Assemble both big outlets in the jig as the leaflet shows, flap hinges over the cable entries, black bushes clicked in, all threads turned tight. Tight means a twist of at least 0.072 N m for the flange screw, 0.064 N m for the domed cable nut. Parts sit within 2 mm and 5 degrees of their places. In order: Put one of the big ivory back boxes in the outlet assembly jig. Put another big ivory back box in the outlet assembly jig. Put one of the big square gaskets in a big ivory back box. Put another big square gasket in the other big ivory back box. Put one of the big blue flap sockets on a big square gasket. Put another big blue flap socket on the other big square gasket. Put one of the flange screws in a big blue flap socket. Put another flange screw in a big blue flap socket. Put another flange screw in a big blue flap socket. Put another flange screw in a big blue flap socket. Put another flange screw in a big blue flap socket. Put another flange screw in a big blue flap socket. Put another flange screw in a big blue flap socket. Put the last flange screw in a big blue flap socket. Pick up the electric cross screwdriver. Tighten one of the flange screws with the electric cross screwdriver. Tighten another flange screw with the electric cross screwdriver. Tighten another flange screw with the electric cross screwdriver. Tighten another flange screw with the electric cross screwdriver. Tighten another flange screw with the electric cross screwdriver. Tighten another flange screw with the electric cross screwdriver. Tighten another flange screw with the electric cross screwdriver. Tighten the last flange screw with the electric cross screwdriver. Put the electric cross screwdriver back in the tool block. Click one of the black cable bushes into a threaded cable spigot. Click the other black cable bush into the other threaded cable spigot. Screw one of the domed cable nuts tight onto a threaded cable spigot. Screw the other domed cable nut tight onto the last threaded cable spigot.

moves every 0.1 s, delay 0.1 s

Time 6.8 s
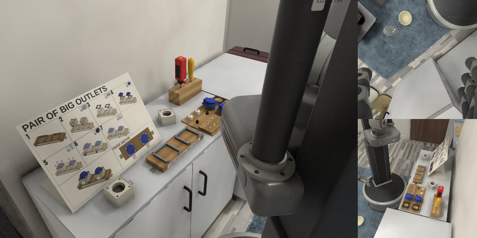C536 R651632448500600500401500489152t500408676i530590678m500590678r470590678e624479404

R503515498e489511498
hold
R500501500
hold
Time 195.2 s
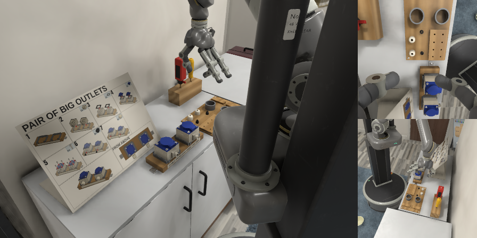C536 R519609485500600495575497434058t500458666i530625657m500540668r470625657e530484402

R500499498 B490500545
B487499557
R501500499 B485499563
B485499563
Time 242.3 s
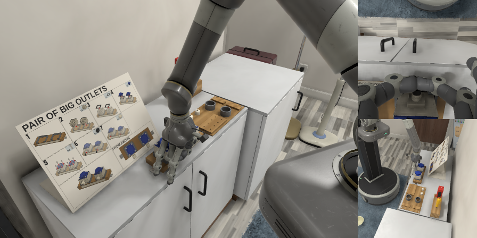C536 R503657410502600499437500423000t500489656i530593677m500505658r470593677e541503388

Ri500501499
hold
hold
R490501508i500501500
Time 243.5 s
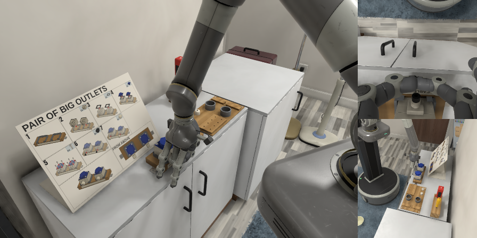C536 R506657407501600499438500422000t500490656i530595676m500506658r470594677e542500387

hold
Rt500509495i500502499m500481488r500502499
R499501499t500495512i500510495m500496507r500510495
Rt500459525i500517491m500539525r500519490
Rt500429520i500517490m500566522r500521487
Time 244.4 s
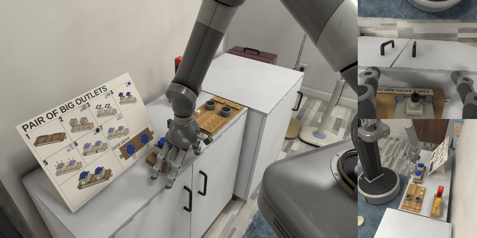C536 R506657407501600499438500422141t500415680i530618662m500579682r470620661e542500387

hold
R502499504t500505498m500493499
R505496510500502500500t500512500m500488500
R509490513500506500500m500490499
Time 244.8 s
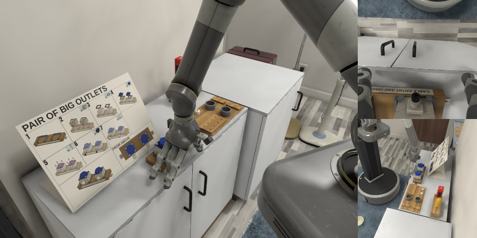C536 R506657408501600499438500422152t500408677i530624657m500588679r470625657e542500387

R514482511500510500500t500509499m500490499
R518476508500516500500t500508499m500490499
R520473505500523500500t500508500m500489500
R522471504500527500500t500507500m500488500
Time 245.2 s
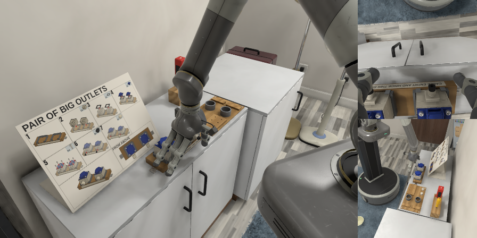C536 R512649413501600499426500433127t500422676i530624657m500573678r470625657e549494386

R522471504500529500500t500507500m500488500
R522472505500529499500t500507499m500488500
R521473507499529499500t500508499m500488500
R517477511499528500500t500508499m500488500
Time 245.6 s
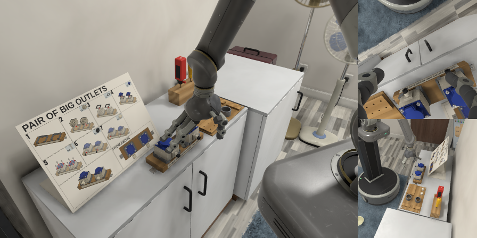C536 R522636415500600500404500471105t500430676i530624657m500559678r470625657e557483378

R514483515500525500500t500509500m500488500
R508492520500524499500t500509500m500488500
R502500524500524499500t500510500m500488500
R497508527500524500500t500510500m500488500
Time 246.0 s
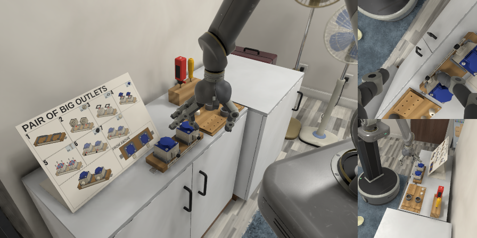C536 R528627421500600499401500512081t500440676i530624657m500544678r470625657e560479374

R493513530500526500500t500510500m500488500
R490517531501526500500t500512500m500495500
R488520531501521500500t500512500m500495500
R487521532501514500500t500512500m500496500
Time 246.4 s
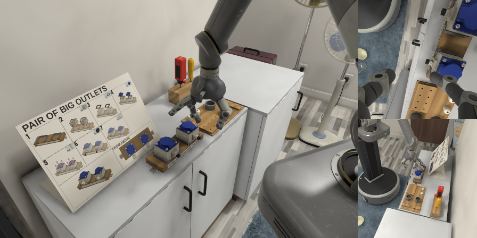C536 R525632434500600499413501550057t500451676i530624657m500531678r470625657e554487381

R487521532501508500500t500512500
R487521531t500512500
R487521531t500503499i500499501m500493498r500499500
R488521532t500512497i500495505m500479493r500497503
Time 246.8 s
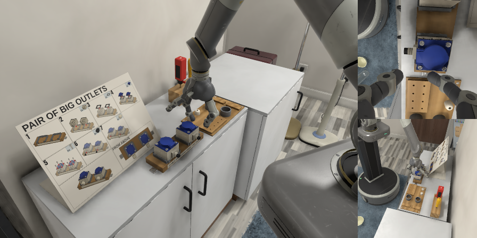C536 R519641448501600499422501562039t500465676i530624657m500527678r470625657e548500390

R489520533t500502500i500501500m500498500r500501499
R490517534t500512497i500497503m500489496r500500499
R491514536t500499502i500502498m500512504r500503497
R494511536t500498501
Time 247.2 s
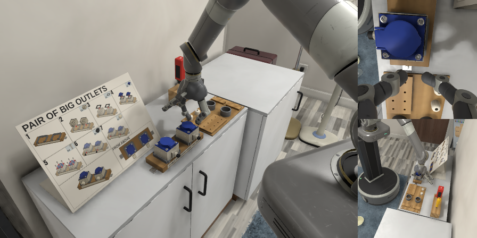C536 R514649463501600499421501562022t500472675i530623659m500517675r470622659e545514399

R498507535t500496502i500503497
R501503531i500504497m500505501
R502501525
R501500516i500502498
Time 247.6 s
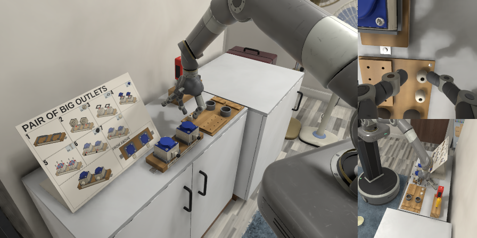C536 R513652478500600499421501562032t500471676i530623659m500526678r470625657e546528405

hold
R500501501
hold
hold
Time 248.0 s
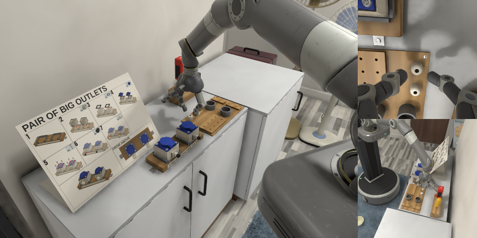C536 R513652483500600500421500562034t500470676i530625657m500527678r470625657e546532406

hold
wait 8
R501510500
R501519501500501500500
R501521501
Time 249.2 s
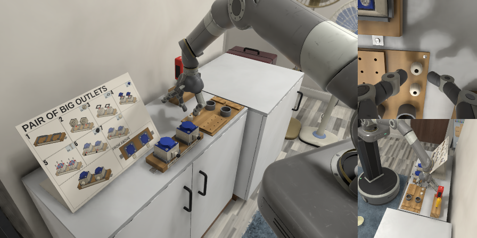C536 R513654482500600500421500562034t500470676i530625657m500527678r470625657e546533406

R500517501t500505500m500495500
R500510500
Rt500505500m500495500
Rt500505500m500495500
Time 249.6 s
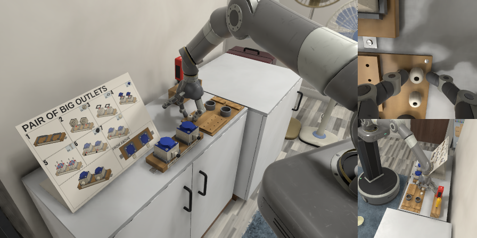C536 R513660483500600500422500562028t500473676i530625657m500524678r470625657e546538408

Rt500505500m500495500
Rt500502500m500498500
Rt500503499i500499501m500495498r500499501
Rt500506497i500494505m500491496r500494505
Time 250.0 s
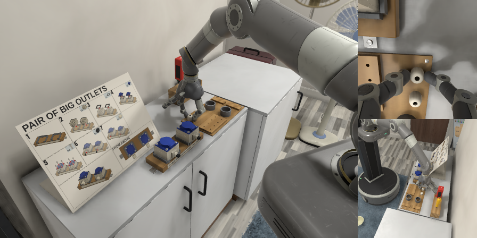C536 R513660483500600500422500562022t500476676i530625657m500521679r470625657e546538407

R500501500t500508497i500493506m500487495r500493506
R499493500i500492506m500489496r500492506
R498482500500499500500i500492506m500488496r500492506
R490470500503494498500i500492506r500492506
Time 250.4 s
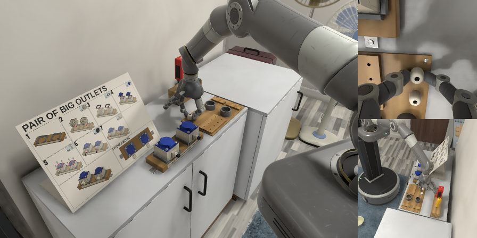C536 R513658483500600500422500562020t500477676i530617663m500520678r470617663e546537407

R482464500507490496500i500492505r500492505
R478467495513490496500i500492505r500492505e477457472
R480472491519492497500i500492505r500492505e474450462
R484475487522494500500i500492505r500492505e478450459
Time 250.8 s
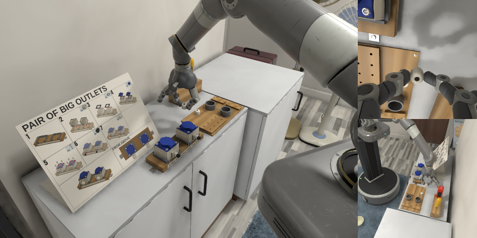C536 R506644482504599515414495551020t500477676i530607670m500520678r470607670e540523400

R486479484522496504500i500492505r500492505
R489483482520498508500i500494503r500493503
R491486480518499511500
R494488479516499514500
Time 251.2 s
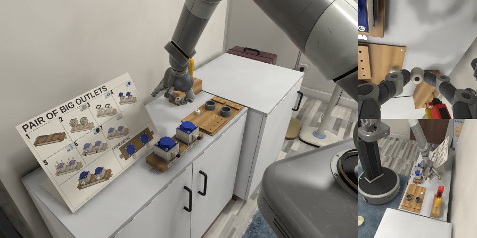C536 R500634475494589546413473542020t500477676i530598675m500520678r470597675e532505382

R496490477514499516500i500498501r500498501
R498492476512499517500
R499495475510499518500
R501497474509500520500
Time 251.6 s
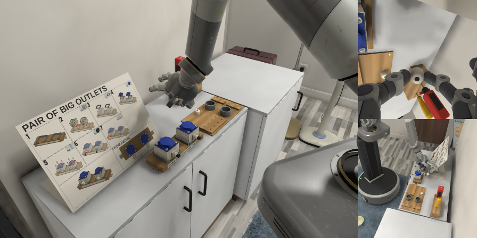C536 R498629465473574562424444533020t500477676i530596676m500520678r470595676e528496371

R503499472508500521500
R503500471506499521500
R504503471504499521500
R505505471503499522500
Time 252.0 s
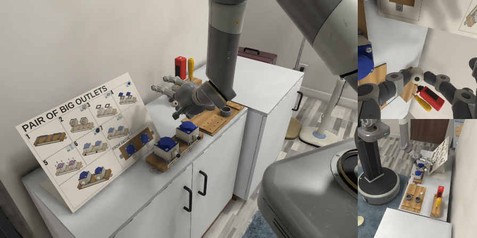C536 R499627452453555569445420526020t500477676i530596676m500520678r470595676e533495374

R506507470502499523500e524521539
R506508470501499523500e529528545
R508510470500498523500
R508512468499497524500
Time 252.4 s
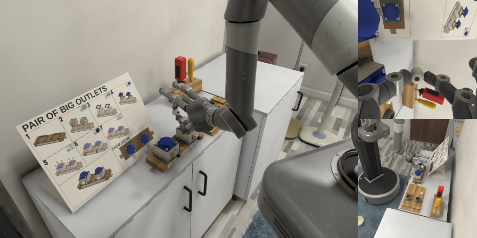C536 R501628439437535570475406524020t500477676i530596676m500520678r470595676e541505390

R509514467497498525500
R510517468495498526500
R510519467494497525500
R510522466492497525500
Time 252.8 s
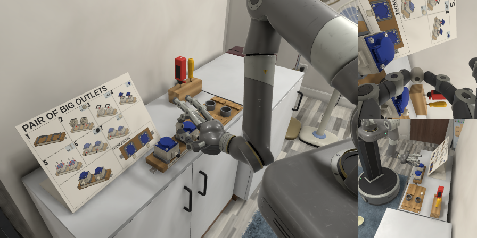C536 R505634423427514567509405530020t500477676i530596676m500520678r470595676e557529410

R511529465488498524500e542572516
R511535465485499522500
R507539473487499516500
R503538483491499509500
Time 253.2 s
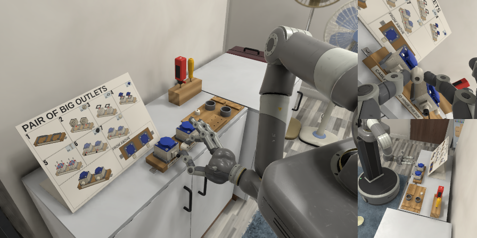C536 R510646408423501564539421547020t500477676i530596676m500520678r470595676e576562417

R500527493
R499511498499500501500
hold
hold
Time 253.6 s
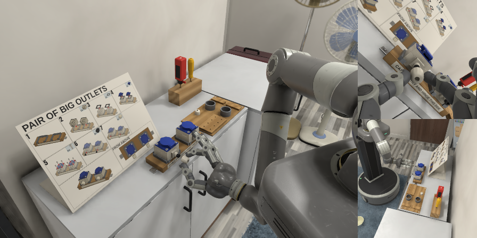C536 R510655404423500564543426551020t500477676i530596676m500520678r470595676e579576416

hold
hold
hold
R500502501
hold
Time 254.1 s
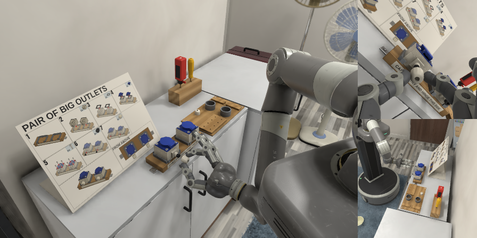C536 R510655405423500564543426552020t500477676i530596676m500520678r470595676e579576416

hold
R494501505
R489501509
R489502509e486489501
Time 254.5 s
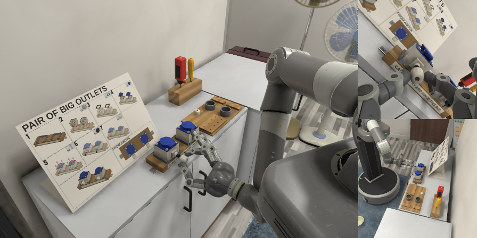C536 R508655406423500564543426552020t500477676i530596676m500520678r470595676e579576416

R492501507e489490501
R493501506e493491501
R493501506497501502500e500494501
R495502503484505518500e523514500
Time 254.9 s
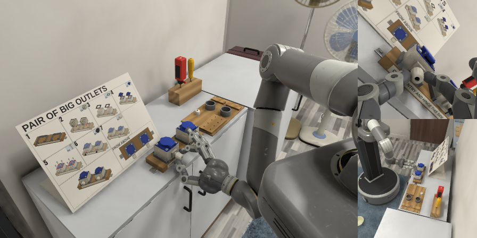C536 R504655409423500564543426552020t500477676i530596676m500520678r470595676e574573416

R498503499469509533500e541532496
R499501500462506537500
R499501501463501533500
R499501501477499519500
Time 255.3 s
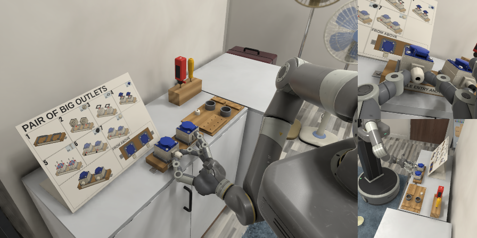C536 R503655410430498571570483569020t500477675i530596676m500520678r470595676e587583414

hold
R499501501499500500500
R499501500500500500500
R500501500
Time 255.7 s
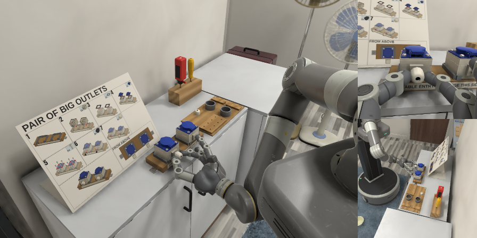C536 R503655410430501571571501570020t500477675i530596676m500521678r470595676e592584414

hold
hold
hold
R500501501498500502500t500505498i500499500m500489496
R500501501499500501500t500502500m500495499
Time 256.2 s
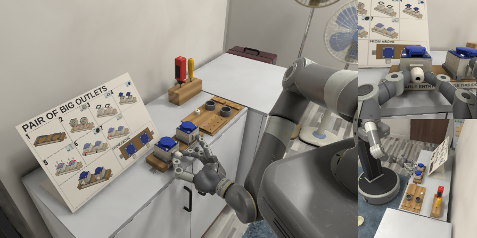C536 R503655410429500571571501571020t500477675i530596676m500521678r470595676e592584414

R500501501517501486500t500499500i500501500m500501500
R500501501535501471500t500498500i500501500m500502500e475494503
R500501501541496463500t500498500m500503500
R500500501538492462500t500501500i500528481m500496499r500530481e454461507
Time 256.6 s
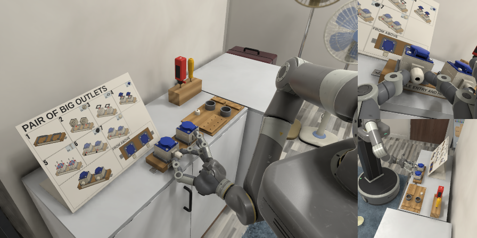C536 R503655410428497570565459565023t500475675i530596676m500522678r470595676e587583414

R500500501523494475500t500505499i500525484m500490497r500527484
R500501501505499494500t500509498i500512492m500485495r500512492
R500502499484505517500t500509497i500493505m500485494r500496503
R499503499468509534500t500509497i500492506r500492506e544534495
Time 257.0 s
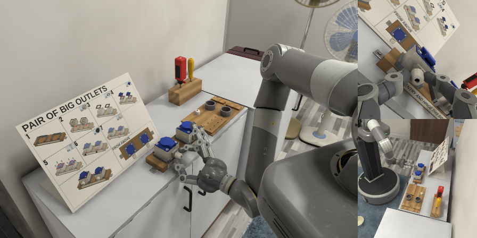C536 R503655410424499565547431554020t500476675i530616664m500519678r470617664e575573416

R500502500459506539500i500492505r500492505
R500501501459501535500t500506498i500495503m500489496r500495503e533504498
R500501501474499521500t500502500i500501499m500496499r500502499
R500501500494500505500t500499500i500505497m500501500r500506496
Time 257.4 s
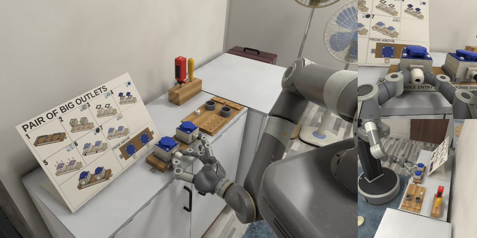C536 R503655410430500571571501570019t500477675i530607670m500520678r470608669e592584414

R500501500518501486500t500497500m500502499
R500502500536500470500m500501499e473493503
R500502500541495462500m500501500
R500500501537492462500t500503501i500513490r500511491e454460507
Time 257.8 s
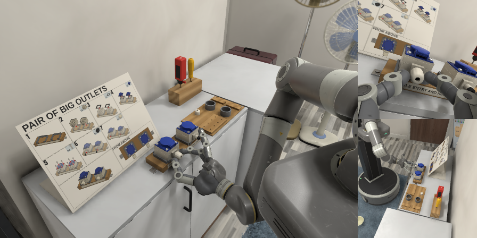C536 R503655410428497569564459565024t500474675i530612667m500522677r470614666e587583414

R501500502522494476500m500501501
R500501501505499495500t500504500m500501500
R500502499484505517500t500501499m500497499r500503498
R499502499468509534500t500504498i500499501m500491497r500496503e542533495
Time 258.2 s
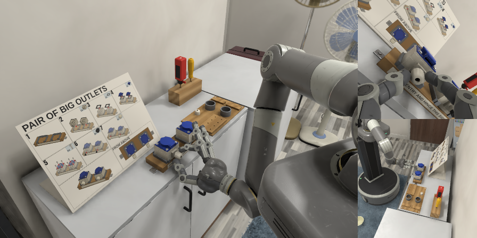C536 R503655410424499565547431555023t500476676i530623658m500523678r470624657e575574416

R499501500459506539500t500507497i500494505m500486495r500493506
R500500500459501535500t500506498m500490497r500495504
R501500500474499521500t500501500i500499500m500498500r500505496
R500501500495499505500t500499501i500504496m500503501r500508493e502494502
